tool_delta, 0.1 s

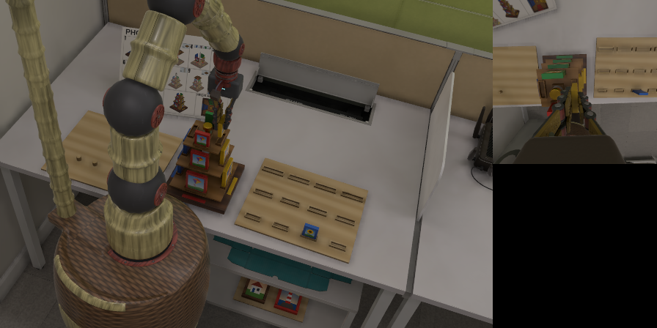R 38 1159 1249, 1 100 -1, 96 -1 -30, 11. Base. Camera 1454, 7 73 68, 100 -9 0

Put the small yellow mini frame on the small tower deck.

R500499505501500500489
